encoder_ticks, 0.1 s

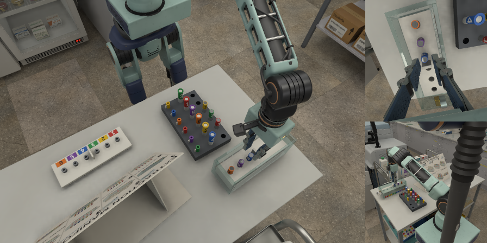R joints -15 64 -38 54 36 72 71, 692 -15 122, 0 0 -100, -100 -4 0, 28. Torso joints 440. Base. Camera 839 -354 792, -43 28 -86, 54 84 0
1879,2778,1612,2663,2460,2862,2852,28,440,0,0,2048

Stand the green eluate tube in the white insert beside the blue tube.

1852,2699,1623,2780,2428,2827,2719,28,439,0,0,2048
